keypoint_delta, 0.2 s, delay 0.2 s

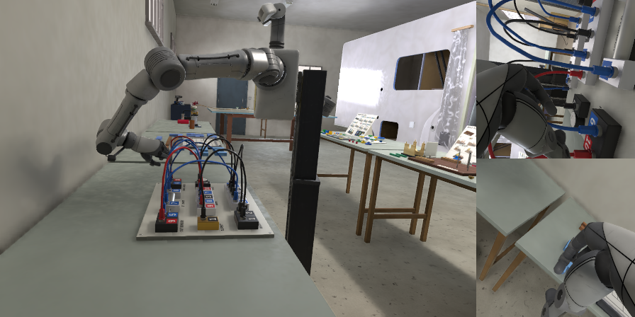R 218 96 2015, 0 100 0, -95 0 -30, 12, tips 16 31 122, 18 71 124, 7 47 80, -11 43 71. L -277 279 1196, 34 70 63, -94 23 26, 12, tips 16 -31 122, 18 -71 124, 7 -47 80, -11 -44 72. Base. Camera 400, 1 20 98, 100 -5 0

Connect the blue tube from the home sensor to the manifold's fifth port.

R501500499495499499504499502t500499500i500501499m500500500r500500499 L530441502431538456424544482t500500500i500500500m499500500r500501500 B500500500
